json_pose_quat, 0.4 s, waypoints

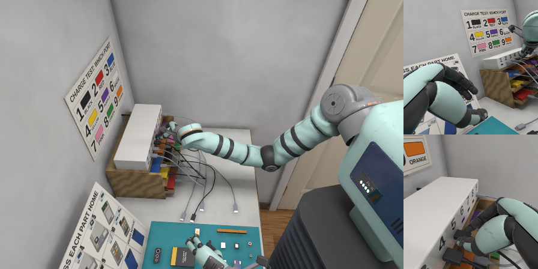R 530 -494 192, 69 -22 -69, -30 -95 0, 2, tips 14 29 104, 13 51 106, 6 37 53. L 453 -66 208, 2 -72 -69, -78 42 -47, 26, tips 13 -20 104, 18 -58 105, 4 -58 105. Base. Camera 509 192 875, -14 -69 -71, -98 19 0
{"right": {"position": [0.530, -0.494, 0.192], "rotation": [0.059, 0.907, -0.141, 0.392], "gripper": 0.002, "thumb": [0.014, 0.029, 0.104], "index": [0.013, 0.051, 0.106], "middle": [0.006, 0.037, 0.053]}, "left": {"position": [0.453, -0.066, 0.208], "rotation": [0.158, 0.400, -0.829, 0.358], "gripper": 0.026, "thumb": [0.013, -0.020, 0.104], "index": [0.018, -0.058, 0.105], "middle": [0.004, -0.058, 0.105]}, "base": [0.000, 0.000, 0.000]}

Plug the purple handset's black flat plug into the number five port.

{"right": {"position": [0.528, -0.494, 0.192], "gripper": 0.000, "thumb": [0.018, 0.040, 0.101], "index": [0.015, 0.039, 0.102]}, "left": {"position": [0.453, -0.067, 0.208], "index": [0.018, -0.059, 0.105], "middle": [0.004, -0.057, 0.105]}, "base": [0.000, 0.001, 0.000]}
